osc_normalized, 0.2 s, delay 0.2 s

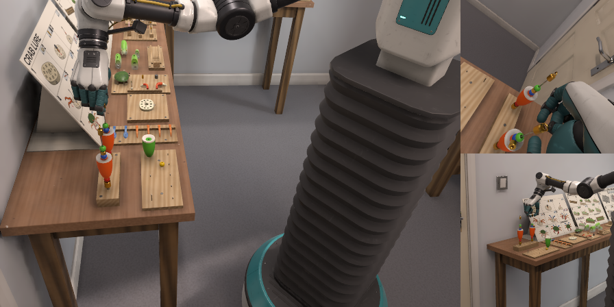R 567 -456 182, 0 0 -100, 64 77 0, 9, tips 17 30 106, 18 65 108, 6 43 74, -10 40 66, -21 39 60. Base. Camera 949 247 691, -61 -49 -62, -68 72 10

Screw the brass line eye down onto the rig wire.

[0.000, 0.000, 0.000, 0.000, 0.000, 0.000, 0.95, 0.000, 0.000, 0.000, 0.006, -0.006, 0.001, 0.000, 0.000, 0.000, 0.000, 0.000, 0.000, 0.000, 0.000, 0.000, 0.000, 0.000, 0.000]
